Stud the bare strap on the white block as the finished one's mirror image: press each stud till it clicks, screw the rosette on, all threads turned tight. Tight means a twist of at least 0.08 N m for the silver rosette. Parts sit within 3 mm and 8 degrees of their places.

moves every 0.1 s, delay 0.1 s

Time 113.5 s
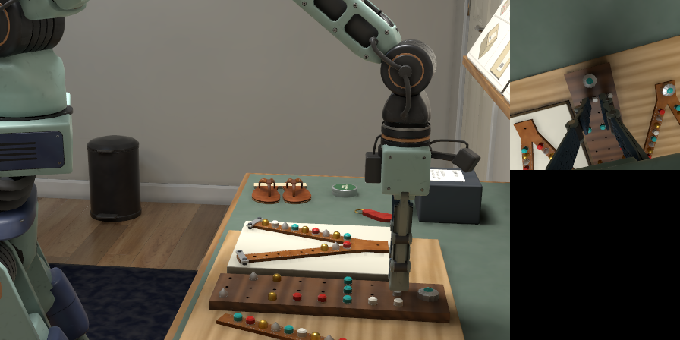C516 R549608509500600500488500401020e479490531

R500509500
R500509500
R500506500
hold
R500501500
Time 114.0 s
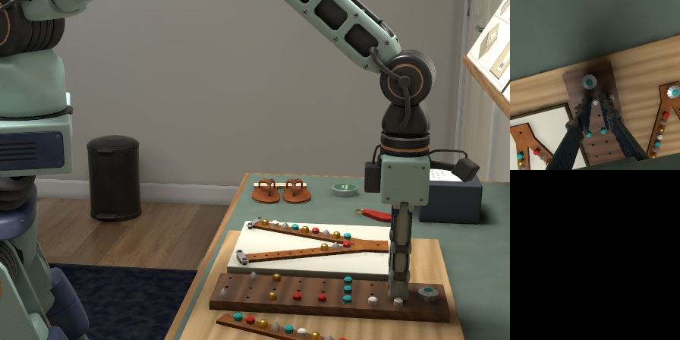C516 R549611509500600500488500401020e479492531

R500500500500500500480
hold
hold
hold
hold
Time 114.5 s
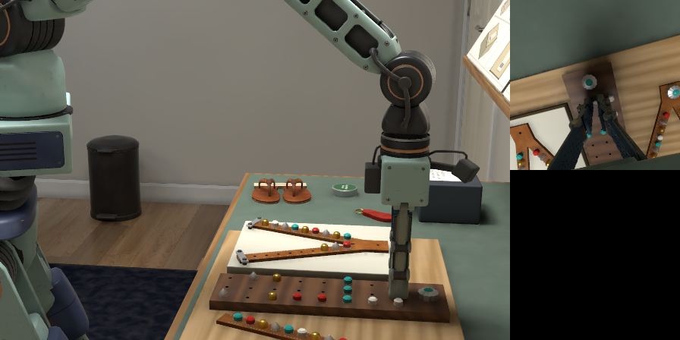C516 R549611509500600500488500401011e479492531

hold
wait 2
R500493500
R500486501
R497483504500497500500
R493485509500494500500
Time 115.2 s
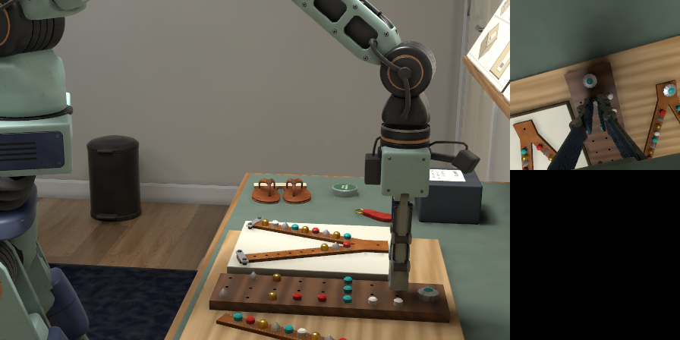C516 R548607510500600500490500401011e478488532

R485489519500492500500
R478493529500492500500
R474496534500492501500
R474498535500492501500
R474500535501492501500
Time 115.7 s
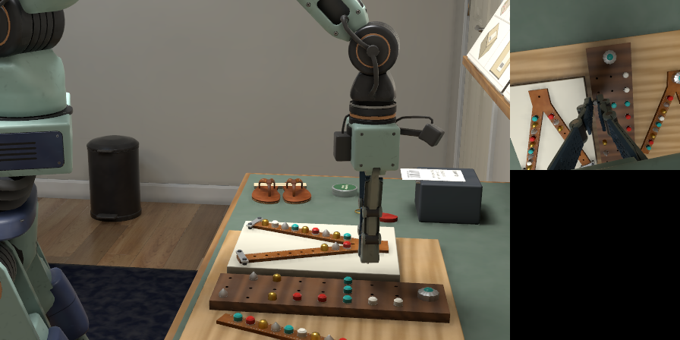C516 R537603524500600499505499400011e472475538

R474500534501492501500e488482509
R474500533501492501500
R475501532500492501500
R480502527500492500500
R486502519500492500500
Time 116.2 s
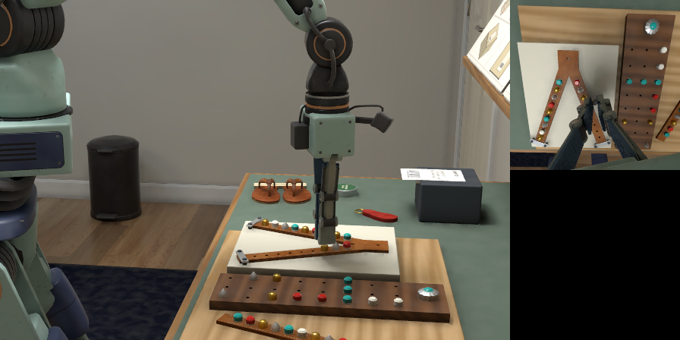C516 R523603541500600499520499402011e467466544

R493501510501495501500
R498501503
hold
hold
R499505500
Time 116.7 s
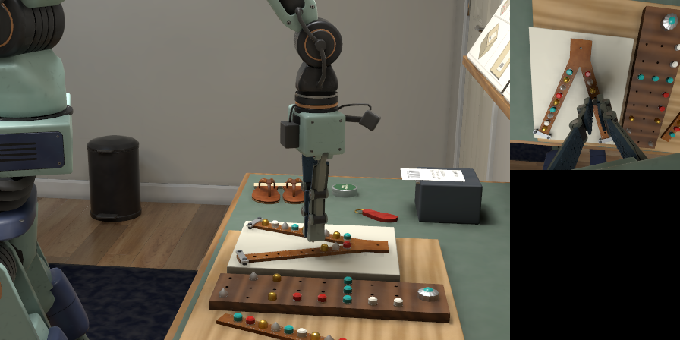C516 R522604544499600500524500403011e466465545

R500510500
R500511500
R501507500500500499500
R500506500
R500507500
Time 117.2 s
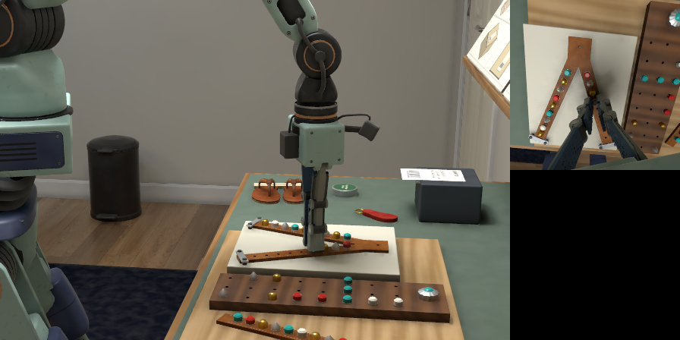C516 R522608544500600500524500403011e469468544

R500508500
R500510500
hold
hold
R499504500
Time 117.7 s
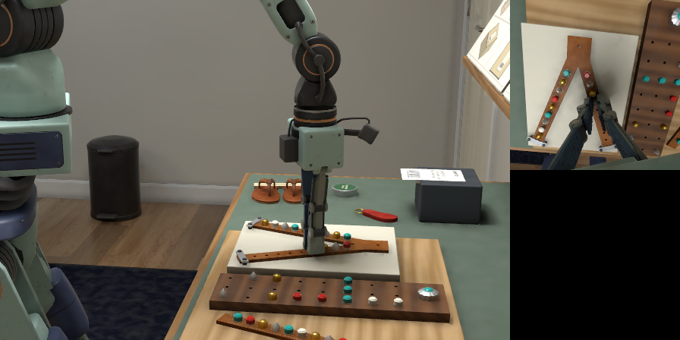C516 R522609544500600500524500403011e469468544

R499500500500500500510
R499499500500500500509
hold
hold
hold
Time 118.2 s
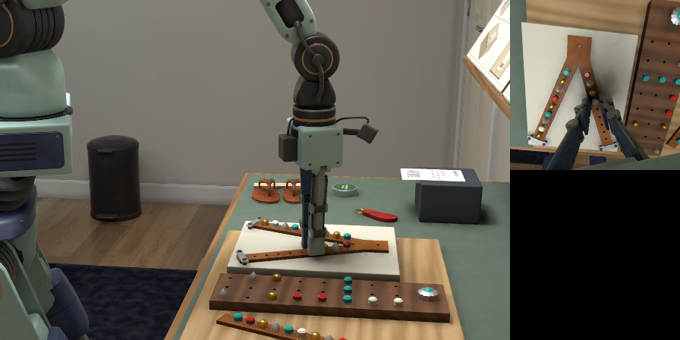C516 R521609544500600500524500403020e469468544

hold
R500494500
R501489499500501500500
R502489495500505500500
R505492489500509500500
R511496476500512500500
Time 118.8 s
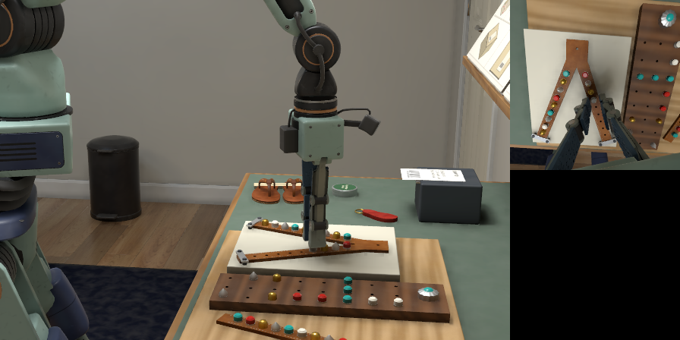C516 R522605542500600500517500401020e467466544

R516499463500512500500
R518500457500512501500
R518501458500512500500
R514505468500512500500
R509509478500512500500
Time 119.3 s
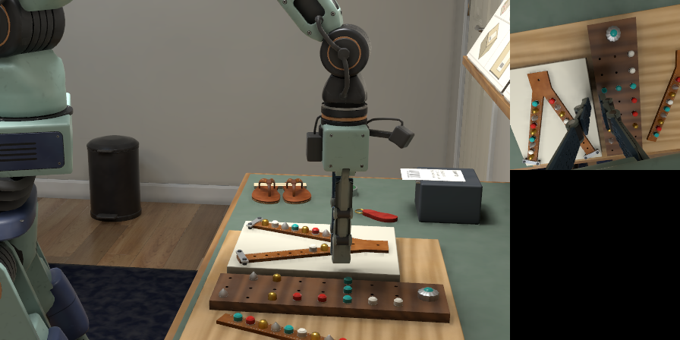C516 R531605522499600501494501400020e470474536

R505507488499507499500
R502502497499502499500
R500499500
hold
R500501500
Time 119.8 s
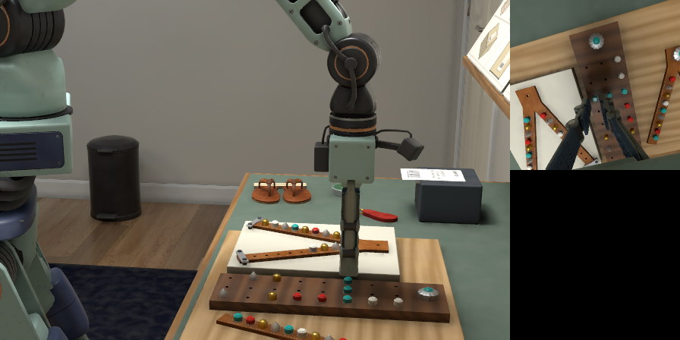C516 R532607519500600500488500401020e471476536

R500506500
R500511500
R500511500
R500507500
R500503500
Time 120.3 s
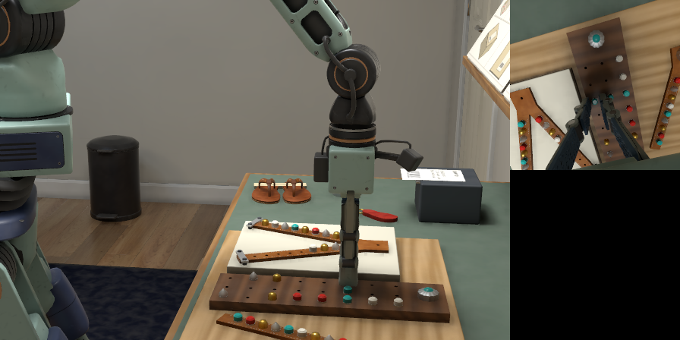C516 R532611519500600500488500401020e473478535

hold
R500500500500500500480
hold
hold
hold
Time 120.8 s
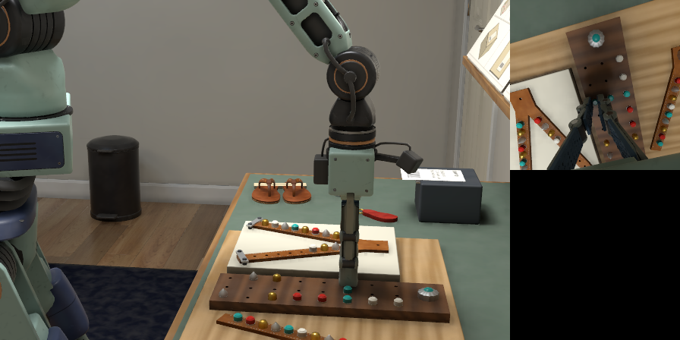C516 R532611519500600500488500401011e473478535

hold
hold
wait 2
R500494500
R500487501
R497483505500495500500
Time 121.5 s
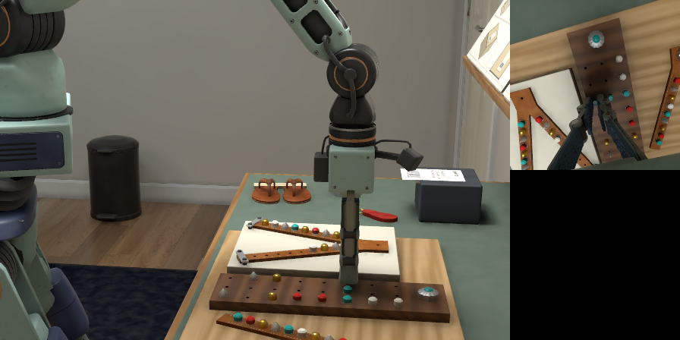C516 R533608519500600500488500401011e472476536

R493485510500490500500
R485489522500488500500e488483505
R477493535500488501500e487480511
R473496542500488501500
R474499541500488501500
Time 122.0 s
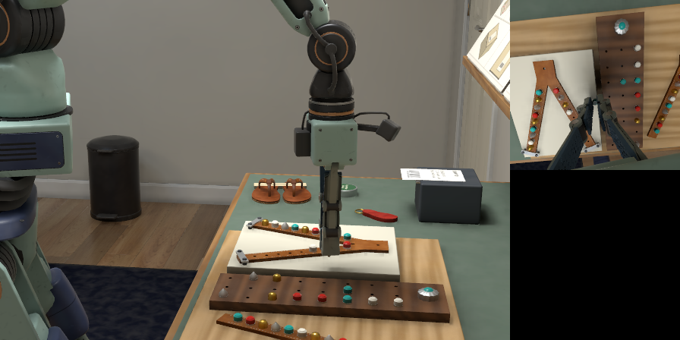C516 R523603533501600499509499400011e466466541

R480502531501488501500
R486503521501489501500
R494502510501493501500
R498501503
R500500500
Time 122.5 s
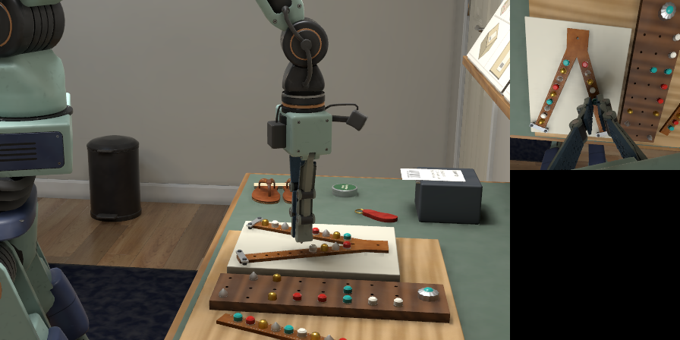C516 R517604543500600500524500403011e464463544

hold
R500501500
R500505500
R500509500
R500510500500500499500
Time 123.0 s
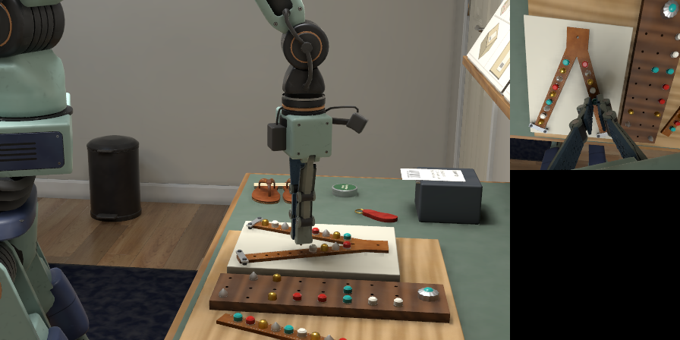C516 R517605543499600500524500403011e464464544

R501508500
R500507500
R500507500
R500507500
R500510500
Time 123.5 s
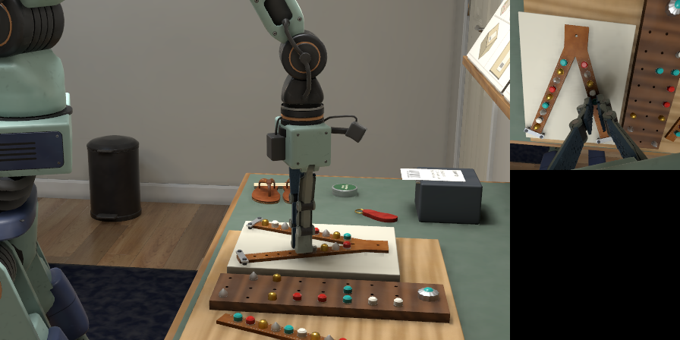C516 R517608543501600500524500403011e467466544

hold
hold
R499503500
R499500500500500500510
R499499500500500500509
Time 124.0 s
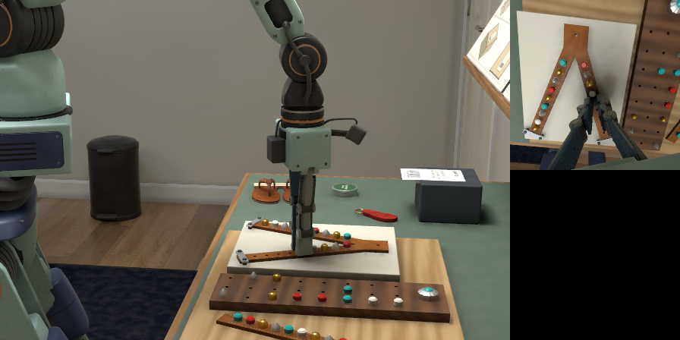C516 R517609543500600500524500403011e467466544

hold
hold
hold
hold
R500494500
R500489499500501500500
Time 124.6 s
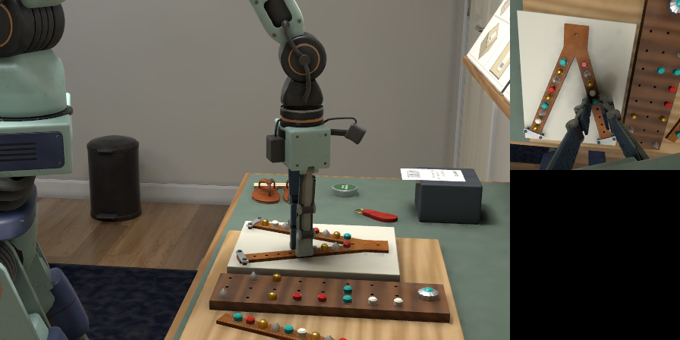C516 R517609543500600500524500403020e467466544

R497489496500505500500
R492493492500510500500
R483496481500512501500
R474499471500512501500
R470500467500512500500
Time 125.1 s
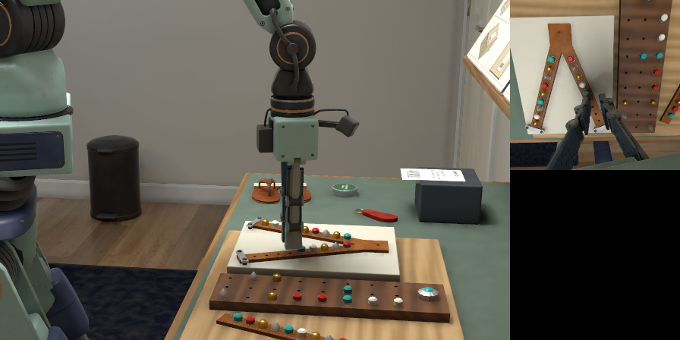C516 R510604535500600500507500400020e461462542

R470501468500512500500
R476504474500512500500
R484507482500511500500
R492506491500507500500
hold
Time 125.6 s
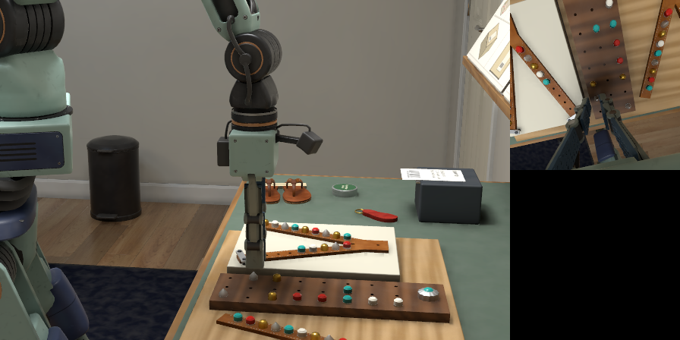C516 R499606523500600500488500401020e456460537

hold
hold
R500507500
R500513500
R500513501
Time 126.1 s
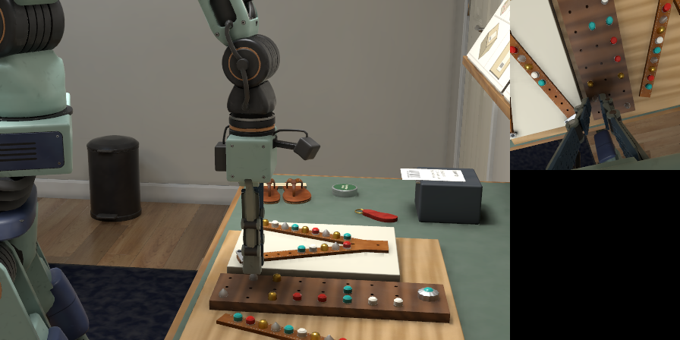C516 R499609523500600500487500401020e458462536

R500508501
hold
hold
R500500500500500500480
hold
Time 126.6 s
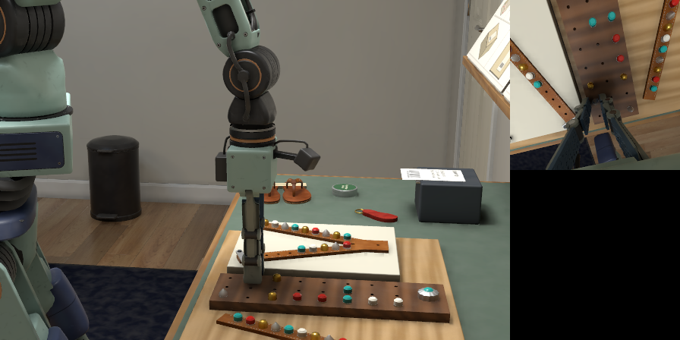C516 R499611523500600500487500401019e459463536

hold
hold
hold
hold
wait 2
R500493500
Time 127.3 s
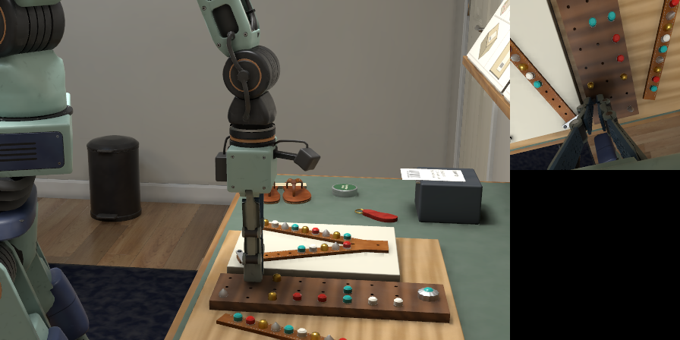C516 R499611523500600500487500401011e459463536

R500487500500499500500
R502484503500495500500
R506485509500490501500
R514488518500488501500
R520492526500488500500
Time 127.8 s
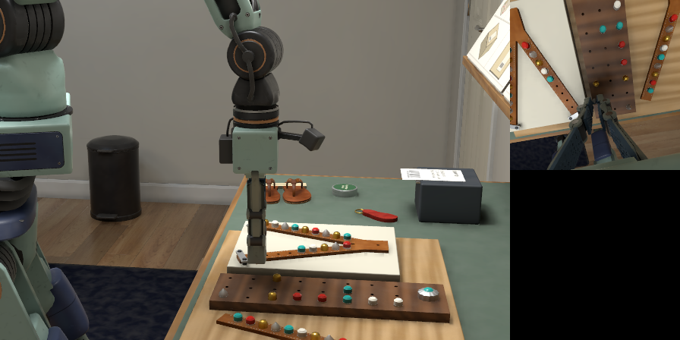C516 R502604527500600500500500400012e456460539

R522497530500488500500
R522500529500488500500
R518502525500488500500
R513502519500489499500
R508501510500493499500
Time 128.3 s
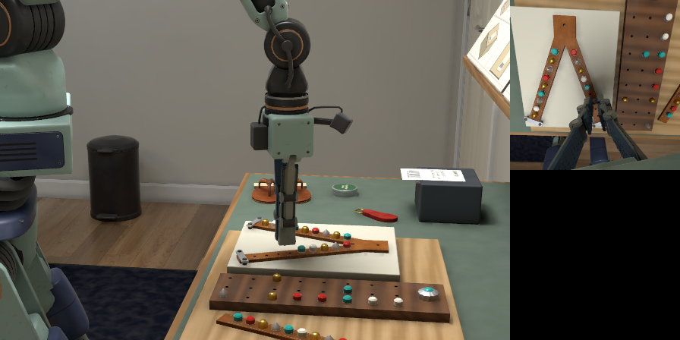C516 R512604541500600500522500402011e462461545

hold
R500501500
hold
hold
hold
R500505500
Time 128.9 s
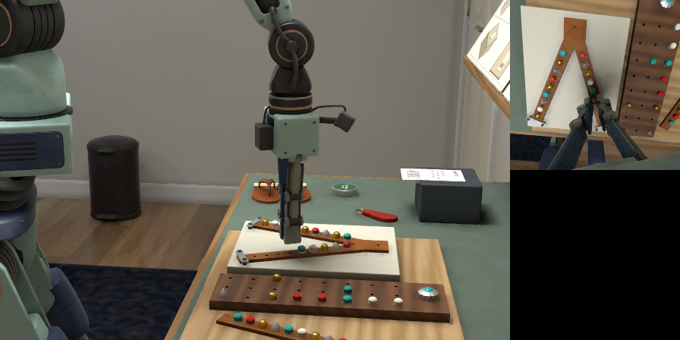C516 R513604542500600500524500403011e462462545

R500510500
R500510500
R500507500
R500506500
R500507500
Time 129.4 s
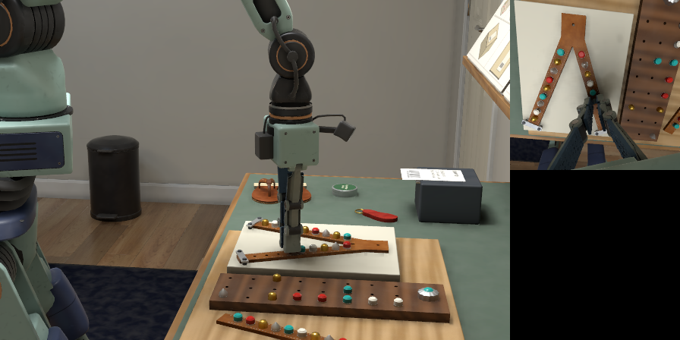C516 R513608542500600500524500403011e465464544

R500507500
R500509500
R500509500
hold
hold
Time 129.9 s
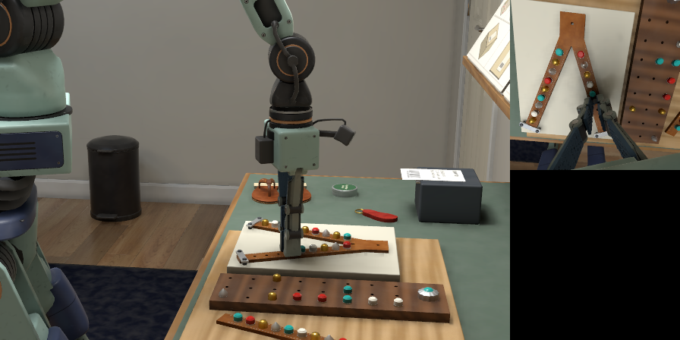C516 R513609542500600500524500403011e466465544

R499504500
R499500500500499500510
R499499500500499500509
hold
hold
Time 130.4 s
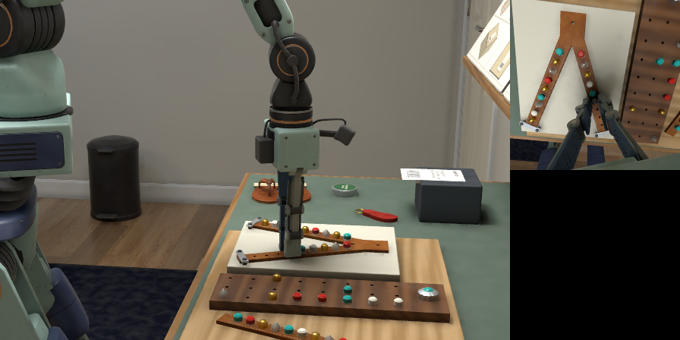C516 R512609542500600500524500403020e465465544

hold
hold
R501494500e496497498
R500489499500501500500e493494498
R499489495500506500500e492494499
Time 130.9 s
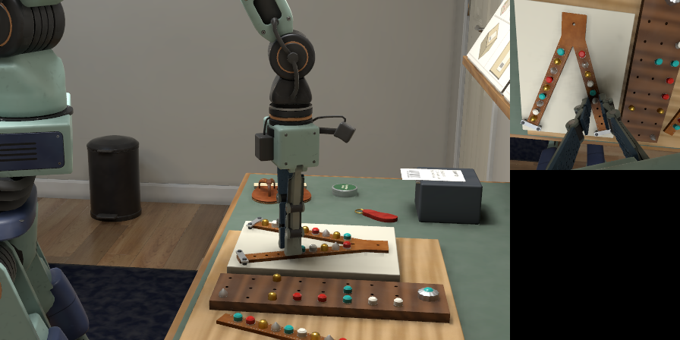C516 R513606541500600500524500403020e463463543

R497493490500510500500
R495497481500512500500
R493499474500512500500
R492500470500512500500
R492501470500512500500
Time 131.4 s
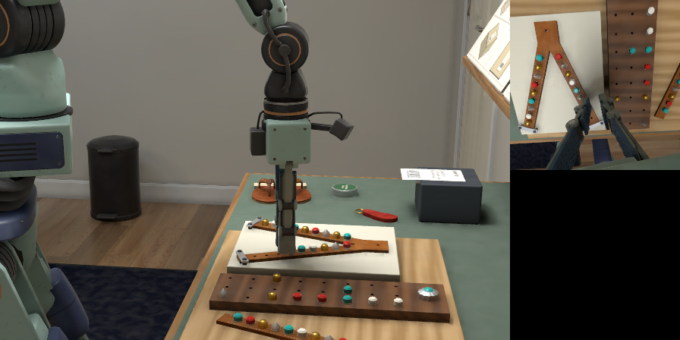C516 R510604531500600500503500400020e460462540

R493506474500512500500
R495510480500511500500
R497507488500507500500
hold
hold
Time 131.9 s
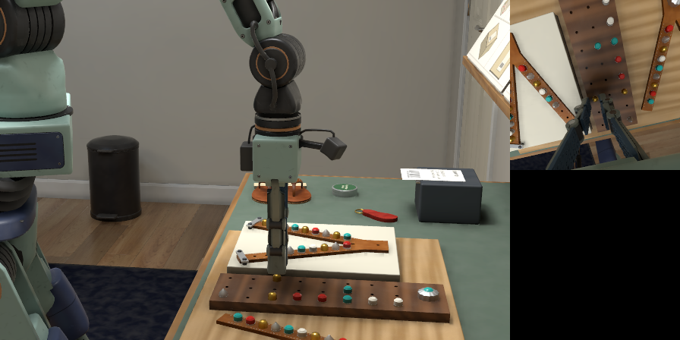C516 R507607522500600500488500401020e460464536

hold
R500506500
R500511500
R500511500
R500507500
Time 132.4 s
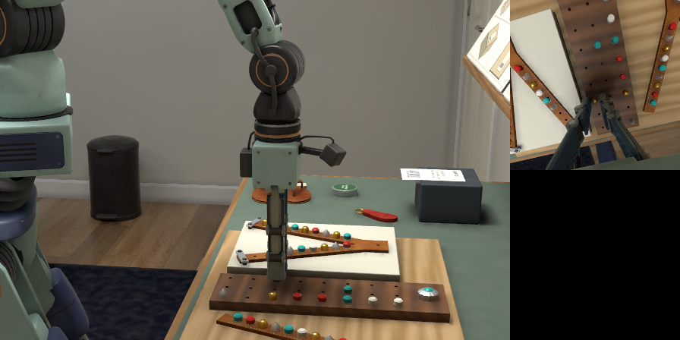C516 R507611522500600500488500401020e462466535

hold
hold
R500500500500500500480
hold
hold
